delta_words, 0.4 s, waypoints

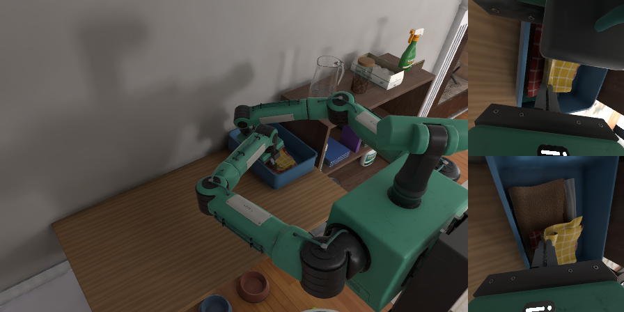R 141 1062 1267, 34 91 22, 73 -40 55, 3. L 205 1062 1183, 26 91 33, 73 -41 54, 3. Base. Camera 1158, 3 66 75, 100 -4 0

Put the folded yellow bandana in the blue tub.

R left 4 down 16 near 2 ccw 1 open 1 L left 3 down 17 near 2 tipaway 0 open 1 B500500500
